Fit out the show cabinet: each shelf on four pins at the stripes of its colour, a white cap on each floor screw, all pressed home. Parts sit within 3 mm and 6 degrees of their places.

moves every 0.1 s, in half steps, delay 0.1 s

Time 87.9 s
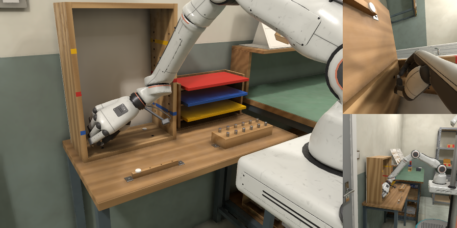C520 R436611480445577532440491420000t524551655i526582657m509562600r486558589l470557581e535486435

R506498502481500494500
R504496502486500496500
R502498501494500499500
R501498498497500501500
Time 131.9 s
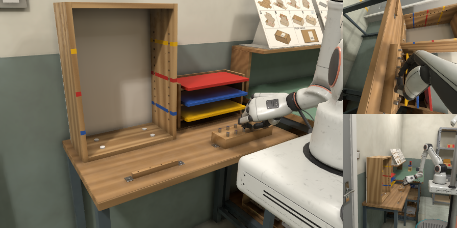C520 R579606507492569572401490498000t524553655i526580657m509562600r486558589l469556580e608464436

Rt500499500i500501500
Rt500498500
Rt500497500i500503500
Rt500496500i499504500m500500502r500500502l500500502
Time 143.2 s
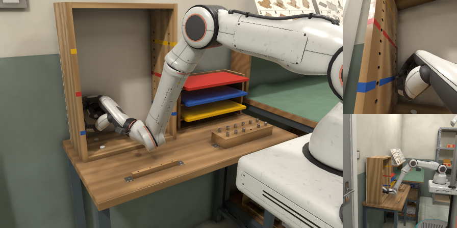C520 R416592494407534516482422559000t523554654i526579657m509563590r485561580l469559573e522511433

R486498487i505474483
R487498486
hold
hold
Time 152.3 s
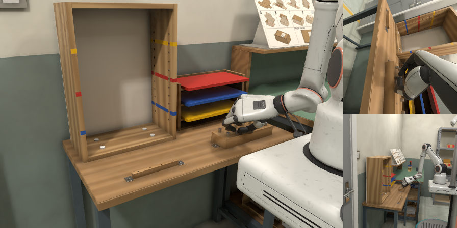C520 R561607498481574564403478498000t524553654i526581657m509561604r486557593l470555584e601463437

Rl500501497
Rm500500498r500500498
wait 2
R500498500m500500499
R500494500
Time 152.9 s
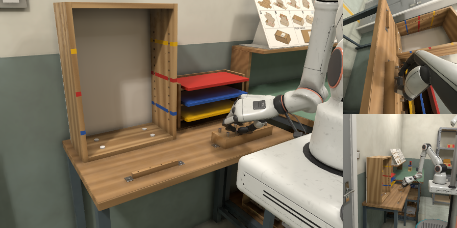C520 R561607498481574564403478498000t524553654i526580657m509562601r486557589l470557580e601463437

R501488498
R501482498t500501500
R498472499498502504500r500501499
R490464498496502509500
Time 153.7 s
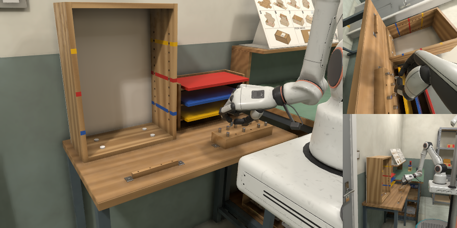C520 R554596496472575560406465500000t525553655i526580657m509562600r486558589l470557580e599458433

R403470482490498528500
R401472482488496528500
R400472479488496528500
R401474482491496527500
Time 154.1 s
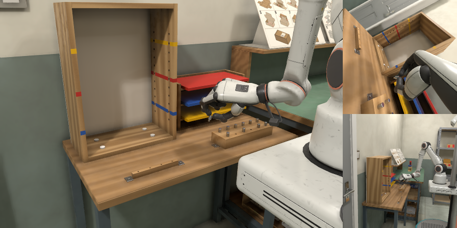C520 R533589493457573553415447504000t524554654i526580657m509562600r486558589l470557580e590459434

R400474483491496527500
R400474485491496527500
R402476486492496525500
R399476487490496524500
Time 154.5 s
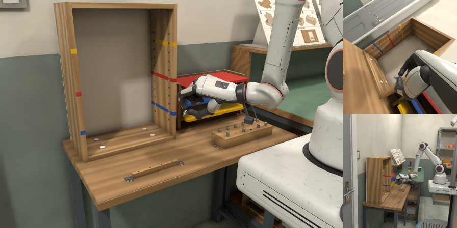C520 R511583489443568546426433507000t524554654i526580657m509562600r486558589l470557580e578461436

R401476492490496524500
R400474494489496526500
R402474501489498526500
R401474508489498526500
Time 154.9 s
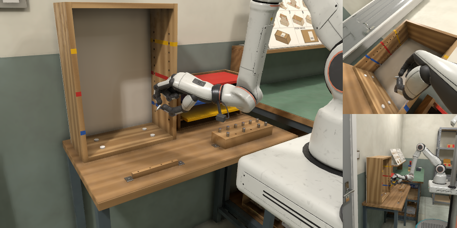C520 R488578487430561538438422511000t524554654i526580657m509562600r486558589l470557580e565465437

R400474514489498526500
R401474518488498528500
R403474524488500528500
R405474524486500527500
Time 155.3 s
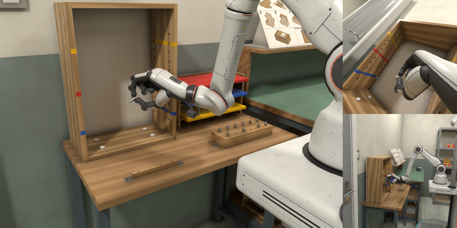C520 R465572489419550531453414518000t524554654i526580657m509562600r486558589l470557580e552472437

R404474526486500529500
R402474525484500532500
R405476523484500532500
R409478520484500532500
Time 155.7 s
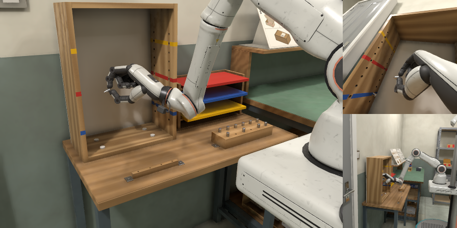C520 R443565495410535524472408528000t524554654i526580657m509562600r486558589l470557580e540483437

R422484514484500532500
R436490507485500530500
R454494500487500525500
R469498496489500519500
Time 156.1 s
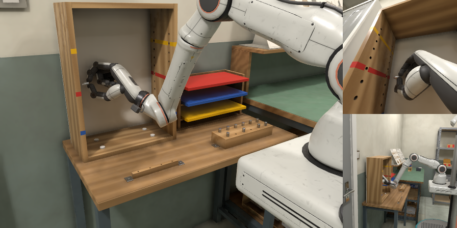C520 R425561498403517519492408539000t524554654i526580657m509562600r486558589l470557580e530497436

R485498496
R490498493498502504500
R495496496
R499500497
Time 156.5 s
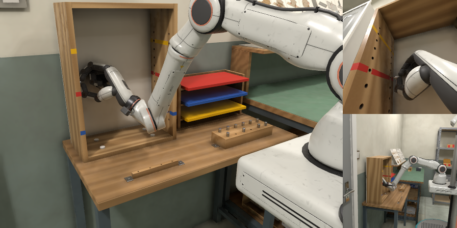C520 R420560497402509518500410544000t524554654i526580657m509562600r486558589l470557580e526502434

hold
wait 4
R504496500
hold
hold
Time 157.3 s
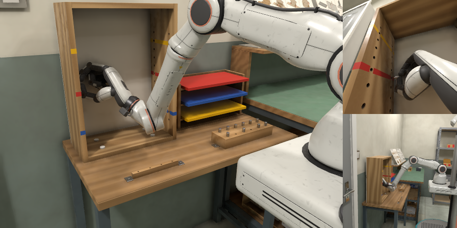C520 R419560496402509518500410544000t524554654i526580657m509562600r486558589l470557580e525502434

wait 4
R500498496t500504498i501496498
R495498491501498498500t500508496i501492496m500501498r500500498l500500498
R493498491t501512494i502488493m500500496r500501496l500501497
R494496493m500500496l501501497
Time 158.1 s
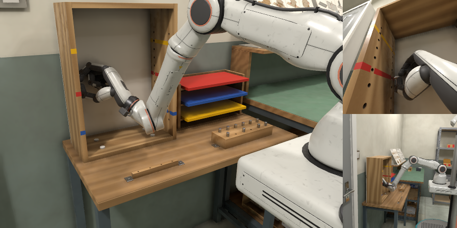C520 R419560496402510518499410544000t524554654i526580657m509562599r486558588l470557580e525502434

R492498492t501513494m500500496r499501496l501501497
R491498490m500500496r499501496l501501497
R491498490m500500496l500501497
R489498489m500501496r500501497l500501497
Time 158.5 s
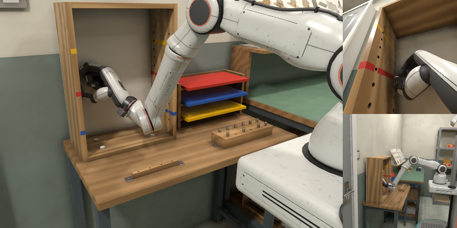C520 R417560494402510518499410544000t524554654i526580657m510562594r486559583l470558576e524502433

hold
Rt502512494m500502498r500502498
hold
hold
R491498492t503518490i504481489
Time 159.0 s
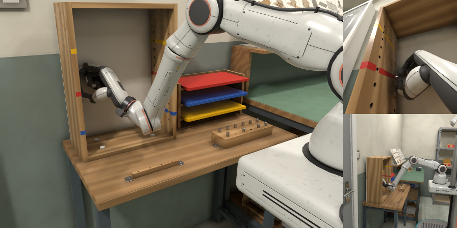C520 R416560494402510518499410544000t523554654i526580657m510564589r486561580l469559573e524502433

R488498488t504524486i505476485
R484498487t504525486i505475484
R486498487
R485498485
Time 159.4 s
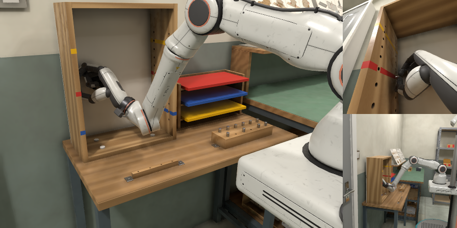C520 R416560494402510518499410544000t524555654i526580657m510564589r486561580l469559573e524502432

R483498484
hold
hold
R495498491t502513494i502486493
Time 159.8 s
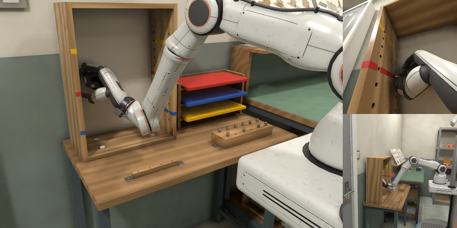C520 R415561494402510518499410544000t524555654i526581657m510564589r486561580l469559573e524503432

R503496499500500500500t500499500i500499500
R504496500i500501500
R506498501t500498500i500502500
R510500502t500497500i500503500
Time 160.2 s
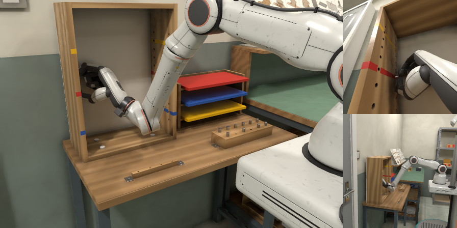C520 R416560493402510518499410544000t523554654i526581657m510564589r486561580l469559573e524502432

R515502506t500497500i500503500
R514508504t500492500i499507499m500498506r500500504l500500503
R510516498t501493500m500497510r500496508l500499505
R503514493m499497511r500498505l500498505
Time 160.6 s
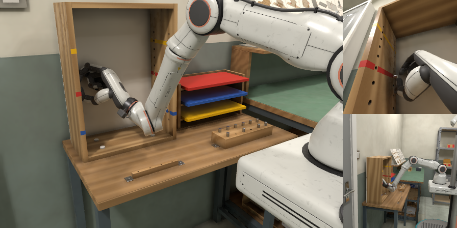C520 R418562494402510518499410544005t523548654i525587657m510563593r486561582l469559574e524503433

R499508493m499500509r500496506l501497507
R496502494m499501506r500497505l501497505
R494498493m500500503r500498505l501498504
R491496492i500499500m500500502r500500503l501500503
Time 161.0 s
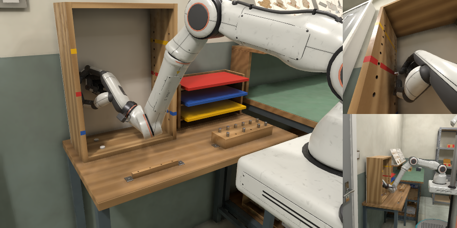C520 R417564493402510518499410544009t524545654i525590656m509562604r486556590l469555582e524505433

R487498490r500501502
R483498484i500499501m500501501r500501502
R480498481
R480498481i500499502
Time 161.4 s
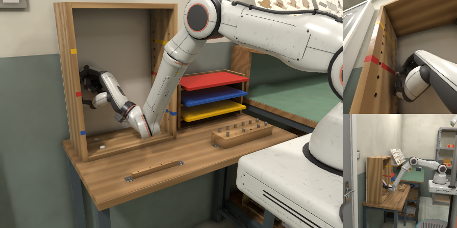C520 R416564493402509519501411545009t524545654i525590655m509561605r486557593l470556584e523505432

hold
hold
R494498493503498499500i499499503
R504498500502500501500
R509498504i500499503
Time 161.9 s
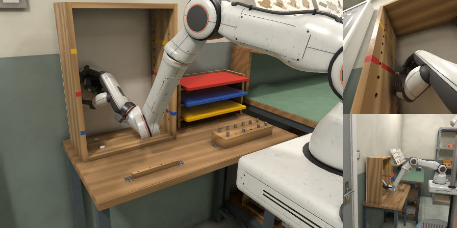C520 R416564493402508519501411545009t524545654i525589656m509562605r486557593l470556584e523506432

R511498505t500502500i500497501
R521498511502500494500i501497499
R535496515505502489500t501509497i502491495m500500497r500501497l500500497
R547496512510502482500t502514495i503486493m500500495r500500496l501500496
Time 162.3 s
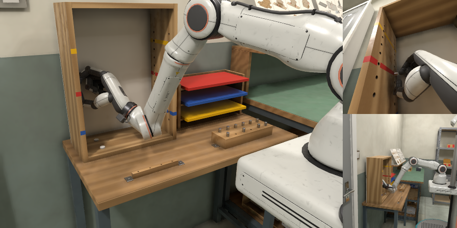C520 R418564494402509519500410545007t524546654i525587658m509562605r486557593l470556584e524505433

R556500502516502474500t500498501i499500500m500500501r500500501l500500501
R570508495517502470500t500499501i500499501m500500501r500500501l500500501
R579512488518500468500t499493504i498507504m500500503r500500503l500500503
R590518482517500466500m500500502
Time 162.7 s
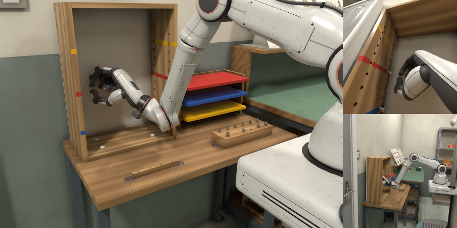C520 R431566496406524523485408536000t525551653i526581655m509562604r486557592l470556584e532493436

R596520478517500466500
R598522475516500468500t500499500
R600522475518500468500
R602524476518500468500
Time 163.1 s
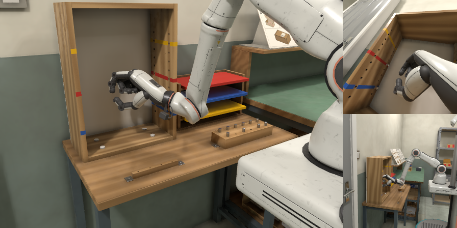C520 R451572492415543529463410524003t525549655i525584657m509562606r486557593l470556585e543480437

R602524476515498470500
R600524480513500471500
R601524487514502471500
R603522494514502473500
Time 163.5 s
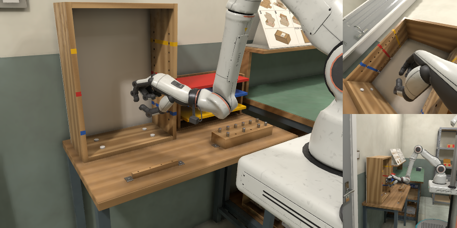C520 R474578487427557537444418514003t525549655i525584657m509562606r486557593l470556585e555470437

R602522500511502474500
R603522507512502472500
R603522514512502472500
R601522519511502474500
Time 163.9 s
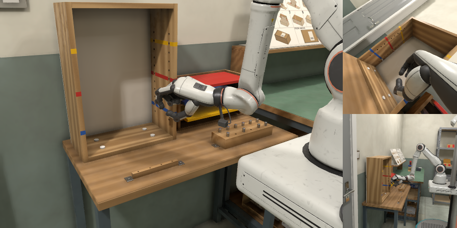C520 R496584488440566545429430508003t525549655i525584657m509562606r486557593l470556585e568464437

R599522523511504474500
R597522527511504474500
R600524530512504472500
R598524529513504471500
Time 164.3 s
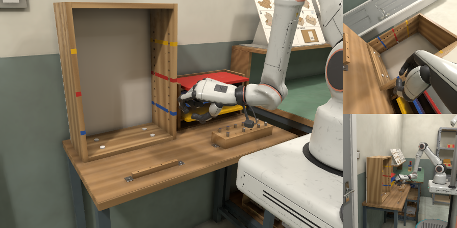C520 R519589493453571553418443503003t525549655i525584657m509562606r486557594l470556585e581461436

R595526528513504469500
R585530525512502468500
R572534524510500467500
R548532516508500471500
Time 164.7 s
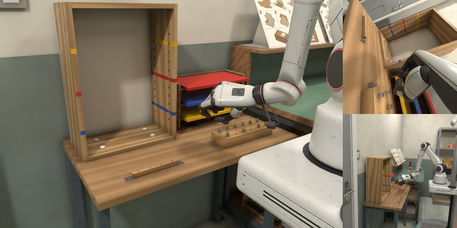C520 R540596499470573561408462500003t525549655i525584657m509562606r486557594l470556585e590460435

R523526508507500479500
R508518501503500488500
R502512501
R500506500
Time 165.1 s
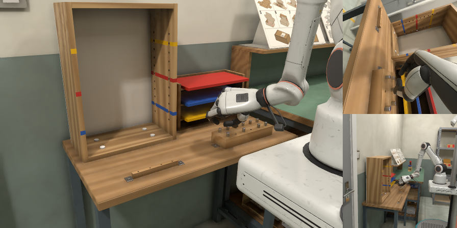C520 R547602502481574564403476498003t525549655i525584657m509562606r486557594l470556585e591460436

R500504500
hold
hold
R501498498
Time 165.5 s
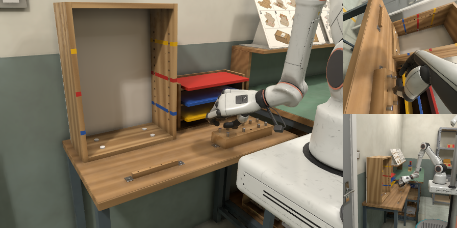C520 R547603502481574564403477498003t525549655i525584657m509562606r486557594l470556585e591461437

hold
hold
hold
hold
R499500497
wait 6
R498504499501500498500
R497510501
R498512499
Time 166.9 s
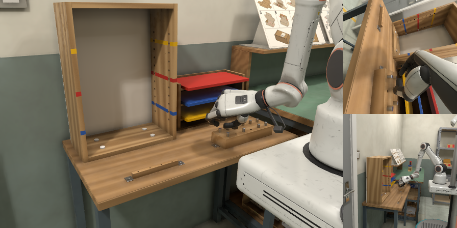C520 R547604502482574564403477498003t525549655i525584657m509562606r486557594l470556585e590461437

R501512498
R501508498
R500504500
hold
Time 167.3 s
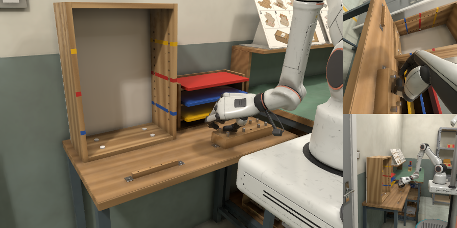C520 R547606502482575564403478498003t525549655i525584657m509562606r486557594l470556585e590464439

hold
Rt500503500i501497500
Rt500505500i501495500
Rt500505500
Rt500504500i500495500
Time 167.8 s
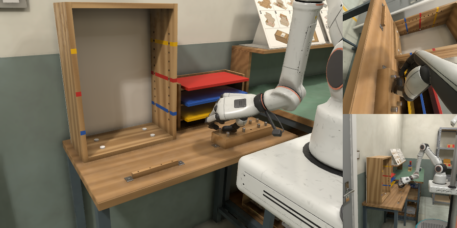C520 R547607502482574564403478498000t525551655i526582657m509562606r486557594l470556585e590464439

Rt500499499i500499499m500500499
Rt500499499i500499499m500500497r500500498l500500498
Rt500500499m500500496r500501497l501500497
Rt500502499i500498499m500500496r500501496l501500497
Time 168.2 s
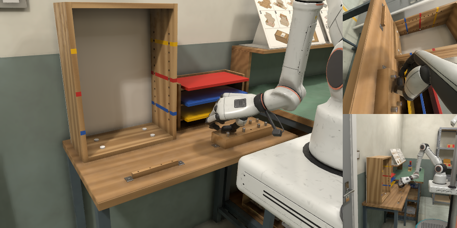C520 R547607502482574564403478498000t524552654i526580657m509562605r486557593l470556584e590464439

Rt500502500l501501498
Rm500500498l500501498
hold
R501498498r499500499
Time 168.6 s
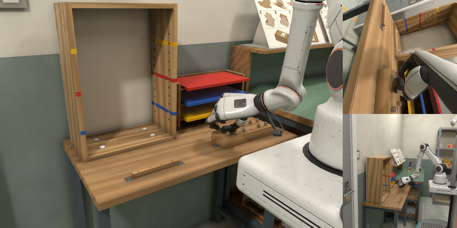C520 R547607502482574564403478498000t524552654i526580657m509562601r486558589l470557581e590464439

R501496498
R501492498
R500488500
R500482500i500499500
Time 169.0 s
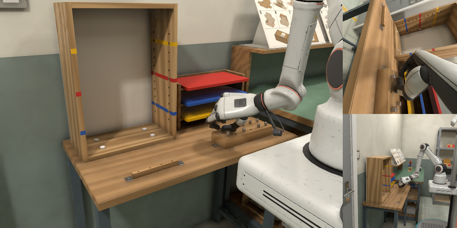C520 R547606502482574564403478498000t524553655i526579656m509562600r486558589l470557580e590463439

R499472497498500504500
R493462495496502509500
R473452491492502518500
R451446483489500526500i500499500
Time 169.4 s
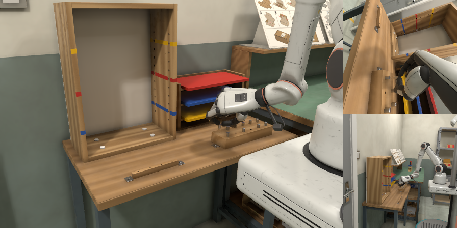C520 R546600502480575563403475499000t524553654i526579656m509562600r486558589l470557580e590460435

R431446477488500528500
R420446474490500528500
R414450472490498528500t500501499i500498499
R414452472491496527500
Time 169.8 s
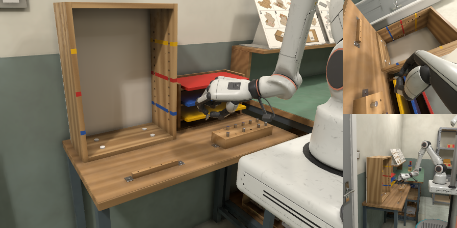C520 R531589497466575557410457503000t524553654i526579657m509562600r486558589l470557580e586456430

R412452473491496527500
R411452475489496526500
R412454477490496524500
R411452479492496525500
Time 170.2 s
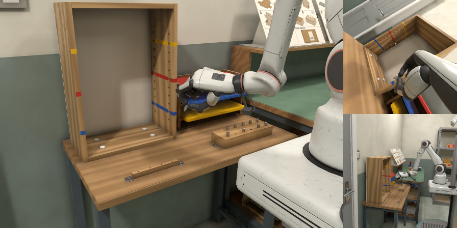C520 R511578491451571550419441505000t524553654i526578657m509562600r486558589l470557580e578454427

R410452481491496527500
R410452487491496527500
R411452494489496526500
R413450500489496526500
